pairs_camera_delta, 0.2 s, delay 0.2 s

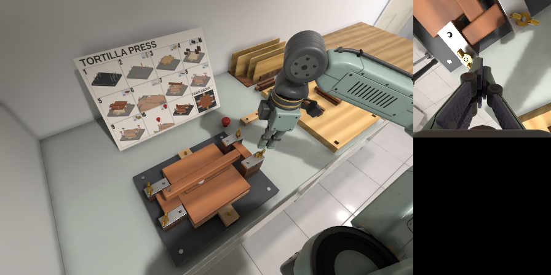R 163 14 540, -4 63 77, 3 -77 63, 0. Base. Camera 1444, 3 -63 -78

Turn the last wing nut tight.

position x=+10 y=+26 z=-21 rotation rx=+0.2 ry=+0.1 rz=-0.2 grip=+1 | base forward=+0 left=+0 turn_left=+0.0
